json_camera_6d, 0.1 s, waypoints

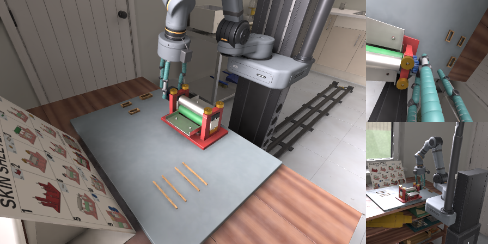R -54 -123 756, -14 72 68, -96 5 -26, 65. Base. Camera 467, 3 -80 -60
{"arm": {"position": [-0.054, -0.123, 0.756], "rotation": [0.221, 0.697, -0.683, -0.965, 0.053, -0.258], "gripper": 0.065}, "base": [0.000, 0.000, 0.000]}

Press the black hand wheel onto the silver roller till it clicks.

{"arm": {"position": [-0.053, -0.122, 0.756], "rotation": [0.214, 0.702, -0.679, -0.966, 0.047, -0.255], "gripper": 0.074}, "base": [0.000, 0.000, 0.000]}
